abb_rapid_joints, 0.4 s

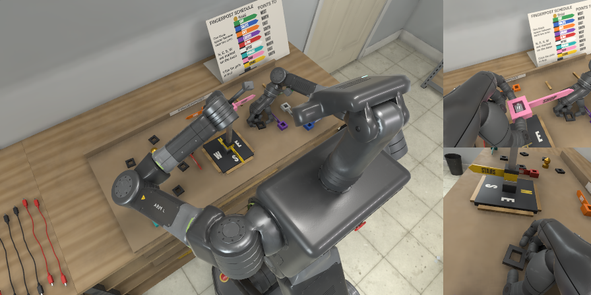R joints 42 40 -46 66 100 -83 -56, 424 -239 12, -42 13 -90, 29 96 0, 26, tips 16 18 107, 16 75 108, 6 43 74, -10 40 66, -21 39 59. L joints 66 23 -61 125 43 -90 93, 401 -46 277, -1 -49 -87, -100 2 0, 16, tips 17 -25 107, 17 -67 108, 6 -45 63, -10 -43 56, -22 -41 51. Torso joints 341. Base. Camera -76 328 1004, 43 -31 -85, -57 -82 1
T_ROB_R: MoveAbsJ [41.8,40.4,-46.3,66.3,99.6,-83.4,-56.1], vmax, fine, tool0;
T_ROB_R: g_MoveTo 26.1;
T_ROB_R: Set_thumb [16.4,18.1,106.7];
T_ROB_R: Set_index [16.2,75.4,107.8];
T_ROB_R: Set_middle [6.3,43.1,73.9];
T_ROB_R: Set_ring [-9.6,40.2,65.8];
T_ROB_R: Set_little [-21.4,39.4,59.3];
T_ROB_L: MoveAbsJ [66.3,23.3,-61.3,125.4,42.5,-89.8,93.4], vmax, fine, tool0;
T_ROB_L: g_MoveTo 16.3;
T_ROB_L: Set_thumb [17.4,-24.7,106.8];
T_ROB_L: Set_index [17.2,-67.1,107.8];
T_ROB_L: Set_middle [6.2,-45.0,62.5];
T_ROB_L: Set_ring [-9.7,-42.9,55.8];
T_ROB_L: Set_little [-21.7,-41.5,51.0];
Set_torso [340.6];
Set_base [0.0,0.0,0.0];

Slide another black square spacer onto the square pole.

T_ROB_R: g_MoveTo 25.9;
T_ROB_R: Set_thumb [16.2,18.7,106.8];
T_ROB_R: Set_index [15.9,75.4,107.9];
T_ROB_R: Set_middle [6.3,43.3,73.5];
T_ROB_R: Set_ring [-9.7,39.6,65.2];
T_ROB_R: Set_little [-21.0,39.2,59.5];
T_ROB_L: MoveAbsJ [58.6,25.9,-67.6,124.5,32.7,-81.8,93.5], vmax, fine, tool0;
T_ROB_L: g_MoveTo 1.3;
T_ROB_L: Set_thumb [18.2,-35.5,103.0];
T_ROB_L: Set_index [19.3,-55.1,102.0];
T_ROB_L: Set_ring [-9.8,-43.2,55.6];
T_ROB_L: Set_little [-21.0,-40.6,51.8];
Set_base [0.0,-0.1,0.0];
